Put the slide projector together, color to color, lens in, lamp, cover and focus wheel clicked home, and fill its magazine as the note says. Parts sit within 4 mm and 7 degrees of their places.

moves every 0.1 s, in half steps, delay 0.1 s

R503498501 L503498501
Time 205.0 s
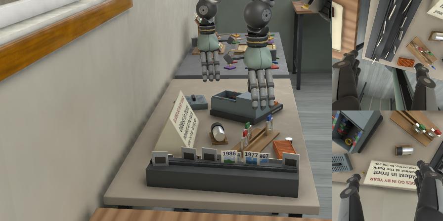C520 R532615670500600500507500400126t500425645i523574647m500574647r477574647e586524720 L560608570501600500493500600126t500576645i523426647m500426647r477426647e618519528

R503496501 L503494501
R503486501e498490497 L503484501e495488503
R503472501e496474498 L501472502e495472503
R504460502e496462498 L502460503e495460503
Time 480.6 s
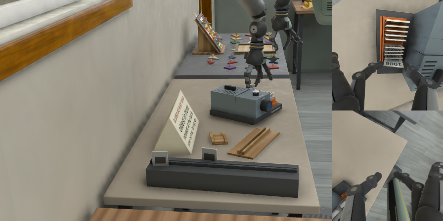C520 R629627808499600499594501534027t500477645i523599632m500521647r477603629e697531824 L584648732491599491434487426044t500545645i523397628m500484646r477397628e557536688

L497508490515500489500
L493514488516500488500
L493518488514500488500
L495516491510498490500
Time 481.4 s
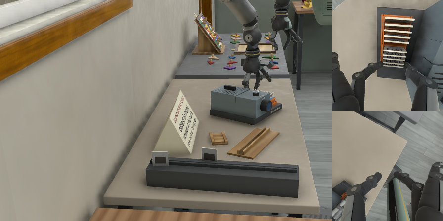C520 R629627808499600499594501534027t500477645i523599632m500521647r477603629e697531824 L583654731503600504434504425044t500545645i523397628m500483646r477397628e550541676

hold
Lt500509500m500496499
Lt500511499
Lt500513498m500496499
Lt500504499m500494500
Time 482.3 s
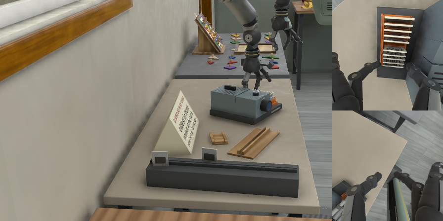C520 R629627808499600499594501534027t500477645i523599632m500521647r477603629e697531824 L583654731503600504434505425059t500553645i523397628m500476646r477397628e549541676

Lm500501500
hold
hold
L501492497
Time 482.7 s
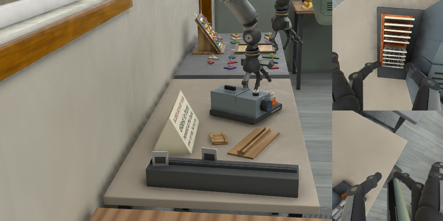C520 R629627808499600499594501534027t500477645i523599632m500521647r477603629e697531824 L583654731503600504434505425057t500552645i523397628m500477646r477397628e549541676

L501480497
L501458497
L500440493
L494428478500494500500
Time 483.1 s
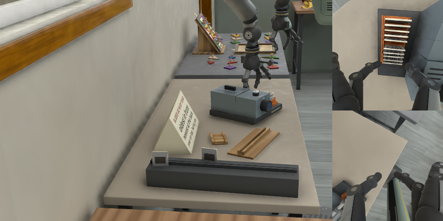C520 R629627808499600499594501534027t500477645i523599632m500521647r477603629e697531824 L583649731503600504434505425057t500551645i523397628m500477646r477397628e549538675

L487428461500488500500
L478444437500480500500
L467466413500472500500e468476415
L459486397500466500500e469484401
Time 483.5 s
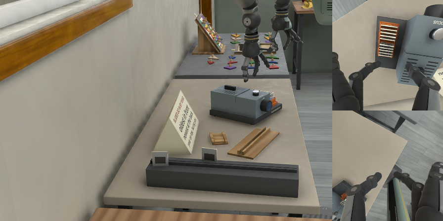C520 R630627808499600499594501534027t500477645i523599632m500521647r477603629e697531824 L580635722502600504441504419057t500551645i523397628m500477646r477397628e544529665

L457498384499462498500e474492386
L456502378499460498500e481498375
L457502380500460500500e492498369
L456500382500460500500
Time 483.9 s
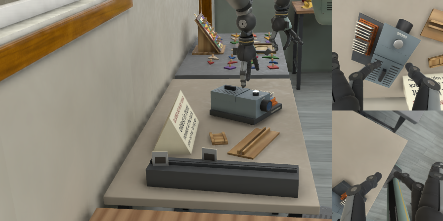C520 R629627808499600499594501534027t500477645i523599632m500521647r477603629e697531824 L571634698501600505466505406057t500551645i523397628m500477646r477397628e538527639

L456502382500460500500
L455500381500460500500
L455502381500460500500e544502360
L456502382500460500500e558512363
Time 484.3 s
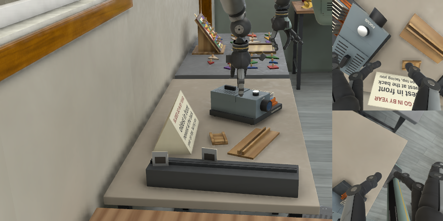C520 R629627808499600499594501534027t500477645i523599632m500521647r477603629e697531824 L561634673500600506497506400057t500551645i523397628m500477646r477397628e541527607

L456502382500460500500e571520367
L454502379498462501500
L454502379498462501500
L455502381500460500500
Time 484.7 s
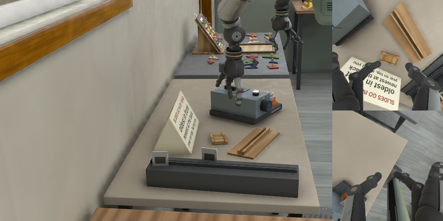C520 R629627808499600499594501534027t500477645i523599632m500521647r477603629e697531824 L551635647498600507527507404057t500551645i523397628m500477646r477397628e557530577

L456502382500460500500
L456500382498460501500
L454500383498460501500
L455502385500460500500
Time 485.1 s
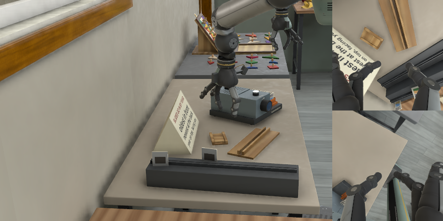C520 R629627808499600499594501534027t500477645i523599632m500521647r477603629e697531824 L541635622497600506555507417057t500551645i523397628m500477646r477397628e577533560

L454502383500460500500
L456502382498460501500
L457502384499460503500e531510489
L460504394501462502500
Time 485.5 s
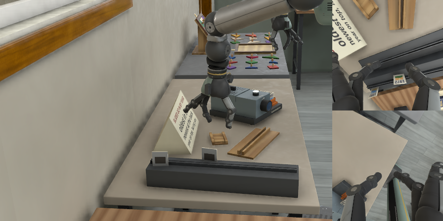C520 R629627808499600499594501534027t500477645i523599632m500521647r477603629e697531824 L530636596495600505577507437057t500551645i523397628m500477646r477397628e588534554

L462506404500468500500
L473512428498476501500
L482512453498484501500
L493510476498492501500
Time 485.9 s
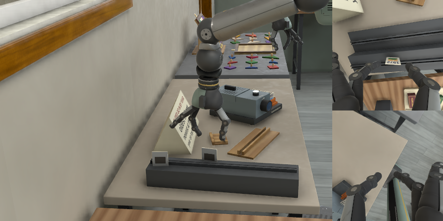C520 R629626808499600500594501534027t500477645i523599632m500521647r477603629e697531824 L522638576494600505590507458057t500551645i523397628m500477646r477397628e590535553

L500506491
L503502498
L503500501
hold
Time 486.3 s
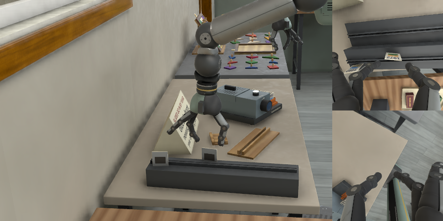C520 R629627808499600500594501534027t500477645i523599632m500521647r477603629e697531824 L521640572494600504592507461057t500551645i523397628m500477646r477397628e589535553

hold
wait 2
L502498503
hold
hold
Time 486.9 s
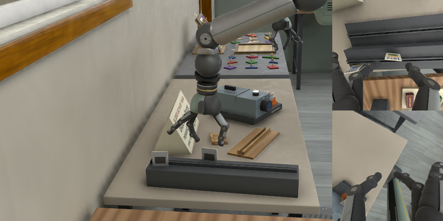C520 R629627808499600500594501534027t500477645i523599632m500521647r477603629e697531824 L521640573494600504592507461057t500551645i523397628m500477646r477397628e589535553

L503498501
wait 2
L503504501
L503514501500498500500
L503524501
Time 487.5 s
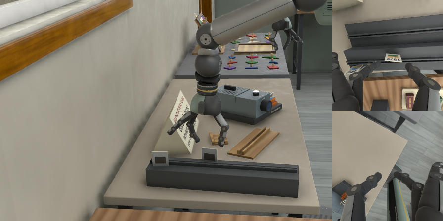C520 R629627808499600500594501534027t500477645i523599632m500521647r477603629e697531824 L521641573494600504592507461057t500551645i523397628m500477646r477397628e589535553

L503530501
L503526501
L503514501
hold
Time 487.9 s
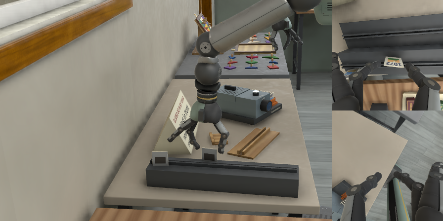C520 R629627808499600500594501534027t500477645i523599632m500521647r477603629e697531824 L521647573494600504592507462057t500551645i523397628m500477646r477397628e586535555

hold
hold
hold
L500498500
L501498497
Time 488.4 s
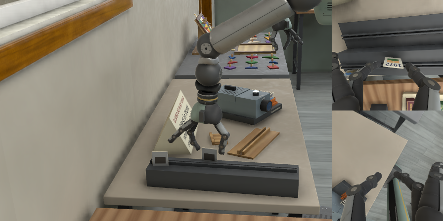C520 R629627808499600500594501534027t500477645i523599632m500521647r477603629e697531824 L521647573494600504592507462057t500551645i523397628m500477646r477397628e586535555

hold
hold
hold
Lt500495501m500506500
Lt500495500m500507499
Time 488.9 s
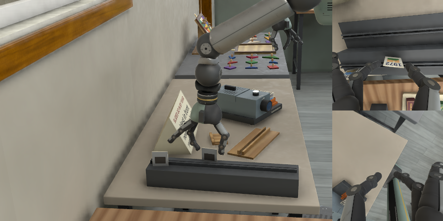C520 R629627808499600500594501534027t500477645i523599632m500521647r477603629e697531824 L521647573494600504592507462057t500551645i523397628m500477646r477397628e586535555

Lm500507498
Lm500507498
Lt500498500m500507499
Lt500497500m500506499
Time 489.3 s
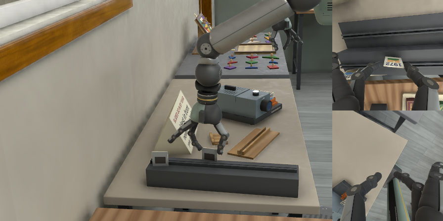C520 R629627808499600500594501534027t500477645i523599632m500521647r477603629e697531824 L521647573494600504592507462046t500547645i523397628m500484645r477397628e586535555

Lt500496501m500507499
Lt500494501m500507498
Lt500493501
Lt500491500
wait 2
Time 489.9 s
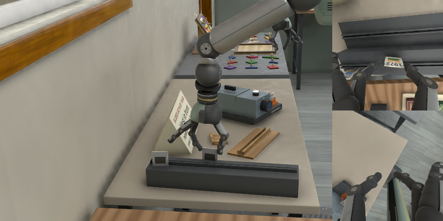C520 R629627808499600500594501534027t500477645i523599632m500521647r477603629e697531824 L521647573494600504592507462044t500547645i523397628m500485646r477397628e586535555

L500494500
L503486501
L506474506500502500500
L509466516500506500500
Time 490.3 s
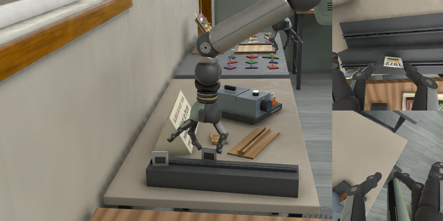C520 R629627808499600500594501534027t500477645i523599632m500521647r477603629e697531824 L521646573494600504592507462044t500546645i523397628m500484646r477397628e586535554

L518460531499510498500
L525458548499516498500
L533462571499524498500
L542468586497530499500
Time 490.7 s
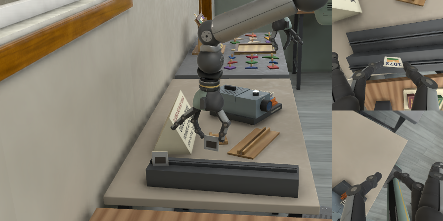C520 R629626808499600500594501534027t500477645i523599632m500521647r477603629e697531824 L524638579494600504589507455044t500545645i523397628m500484646r477397628e590535553

L550478600496536498500
L554486610498540497500
L556490613498540497500
L557490615498540497500
